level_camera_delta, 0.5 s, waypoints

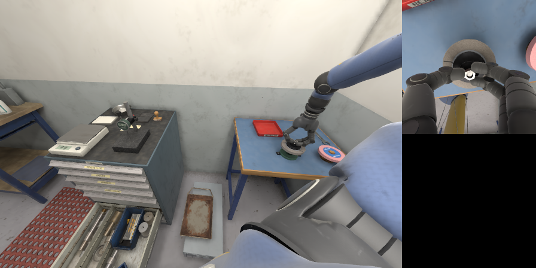R 544 531 578, 0 100 -1, 93 -1 -36, 8, tips 0 -18 159, 15 13 159, -15 13 159. Base. Head -32 38. Camera 629, 0 62 78, 100 0 0

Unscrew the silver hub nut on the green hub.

R502500500500500500517t500490501i500511500m500511500 B500500500 E501500
